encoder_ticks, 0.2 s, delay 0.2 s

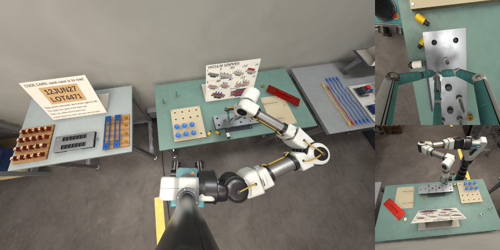R joints 107 72 -90 131 101 -96 85, 454 -307 136, -1 1 -100, 90 -43 -1, 15, tips 0 -14 199, 11 7 199, -13 7 199. Torso joints 302. Base. Camera 97 -8 961, 36 1 -93, 1 -100 -1
3267,2866,1024,3533,3201,951,3015,15,0,-14,199,11,7,199,-13,7,199,302,0,0,2048

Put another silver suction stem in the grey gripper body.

3231,2946,1026,3450,3151,941,2850,0,0,-5,196,-1,0,194,0,0,194,302,0,0,2048
